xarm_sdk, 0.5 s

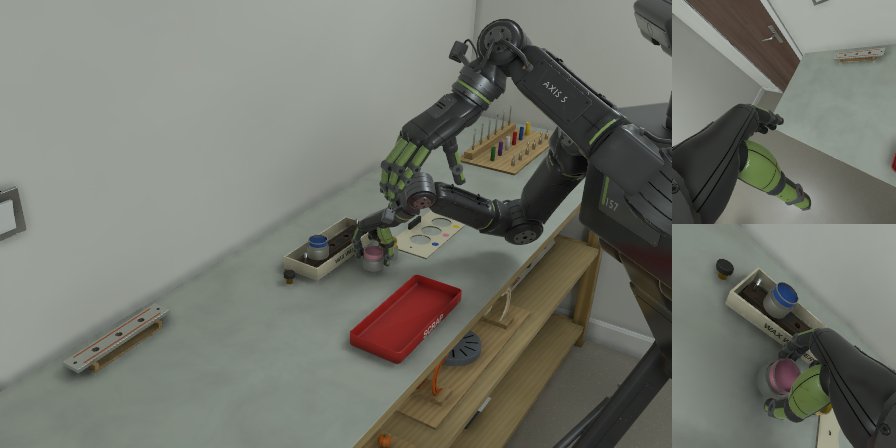R 414 -448 34, 0 -1 -100, 60 -80 1, 58, tips 15 10 124, 24 83 126, 6 83 125, -10 40 66, -22 39 59. L 534 44 450, 0 0 -100, -100 0 0, 96, tips 15 12 123, 21 -106 124, 4 -106 125, -13 -107 122, -28 -104 102. Base. Camera 964 929 885, -28 -84 -46, -95 31 0
right.set_servo_cartesian([413.8, -448.5, 33.6, 179.6, 0.4, 36.6])
right.set_gripper_position(517)
right.move_thumb(14.8, 10.0, 124.4)
right.move_index(23.8, 83.4, 125.5)
right.move_middle(6.0, 83.4, 125.4)
right.move_ring(-9.7, 40.3, 65.6)
right.move_little(-21.7, 39.5, 59.2)
left.set_servo_cartesian([533.9, 44.2, 450.3, 179.9, 0.1, -90.0])
left.set_gripper_position(850)
left.move_thumb(15.1, 12.0, 123.1)
left.move_index(21.1, -105.7, 124.2)
left.move_middle(4.0, -106.2, 125.3)
left.move_ring(-12.5, -106.9, 121.5)
left.move_little(-28.1, -104.4, 102.2)
base.move(0.0, 0.0, 0.0)

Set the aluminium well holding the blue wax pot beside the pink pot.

right.set_servo_cartesian([429.8, -457.4, 94.7, 179.6, 0.5, 36.6])
right.set_gripper_position(521)
right.move_thumb(15.0, 10.0, 124.4)
right.move_index(23.9, 84.2, 125.5)
right.move_middle(6.0, 84.2, 125.4)
right.move_ring(-9.7, 40.3, 65.7)
right.move_little(-21.6, 39.6, 59.7)
left.set_servo_cartesian([534.1, 44.1, 450.3, 179.9, 0.1, -90.0])
